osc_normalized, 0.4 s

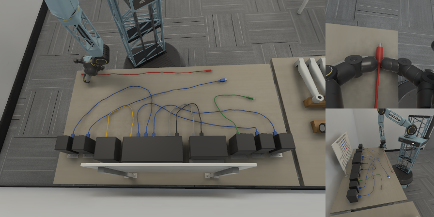R 154 -517 15, -42 -52 -74, -84 53 10, 4, tips 0 -15 158, 30 95 176, 0 12 161, -30 97 176. Base. Camera 992 -383 976, -36 14 -92, 53 85 -7

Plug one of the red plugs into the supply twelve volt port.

[0.178, 0.003, 0.219, 0.012, 0.007, 0.124, 1.00, 0.000, -0.034, 0.025, 0.000, -0.003, 0.001, 0.000, 0.050, 0.041, 0.000, -0.013, 0.005, 0.000, 0.000, 0.000]
